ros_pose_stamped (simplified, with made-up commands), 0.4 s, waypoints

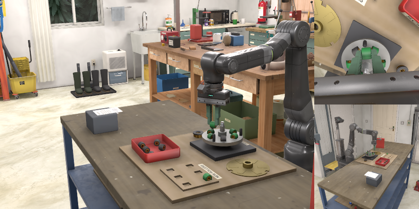R 524 58 1227, 0 0 -100, 63 -78 0, 19. Base. Camera 1196 1336 1705, -32 -91 -27, -94 34 -3
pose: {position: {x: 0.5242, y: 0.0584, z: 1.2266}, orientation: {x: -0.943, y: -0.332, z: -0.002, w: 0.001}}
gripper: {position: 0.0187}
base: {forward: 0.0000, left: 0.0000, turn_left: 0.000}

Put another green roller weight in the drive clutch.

pose: {position: {x: 0.4611, y: -0.0067, z: 1.2419}, orientation: {x: -0.885, y: -0.465, z: 0.000, w: 0.000}}
gripper: {position: 0.0000}
base: {forward: 0.0000, left: -0.0001, turn_left: 0.000}
